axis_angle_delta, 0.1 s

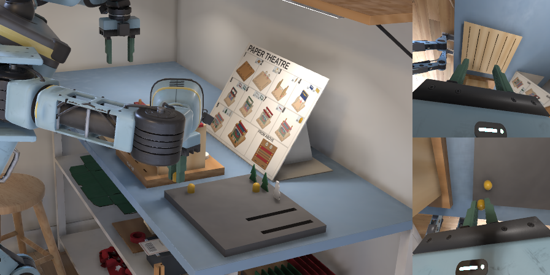R 446 -212 843, 0 0 -100, 41 -91 0, 17. L 449 302 1002, -1 0 -100, 100 6 -1, 55. Base. Camera -74 -1633 1535, 36 86 -36, 93 -37 3

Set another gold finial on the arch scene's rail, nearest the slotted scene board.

right position: 0.0 1.3 5.0; rotation: -0.26 0.93 0.25 0.1; gripper: 0.0
left position: 0.0 0.0 0.0
base: 0.0 0.0 0.0
